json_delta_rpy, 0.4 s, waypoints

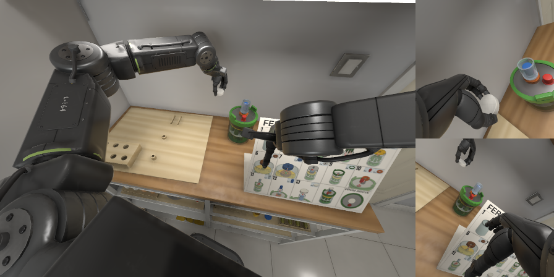R 402 -29 1105, 0 0 -100, 100 0 0, 81, tips 13 -10 103, 18 89 104, 3 90 105, -11 90 102, -24 88 86. L 641 210 1104, 0 0 -100, -98 21 0, 35, tips 12 -14 104, 21 -61 105, 4 -61 105, -8 -36 47, -18 -35 43. Base. Head 24 49. Camera 125 33 1423, 59 26 -76, 41 -91 0

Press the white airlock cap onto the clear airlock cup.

{"right": {"position": {"x": 0.0, "y": -0.4, "z": 0.1}}, "left": {"position": {"x": 6.4, "y": -108.2, "z": 25.4}, "rotation": {"roll": -0.2, "pitch": -0.1, "yaw": -16.5}, "grip": 0.25, "thumb": {"thumb_x": 2.9, "thumb_y": -33.0, "thumb_z": -10.4}, "index": {"index_x": -2.2, "index_y": 16.0, "index_z": -4.8}, "middle": {"middle_x": 0.3, "middle_y": 16.1, "middle_z": -6.0}, "ring": {"ring_x": -0.1, "ring_y": 0.3, "ring_z": 0.3}, "little": {"little_x": 0.3, "little_y": 0.0, "little_z": 0.0}}}
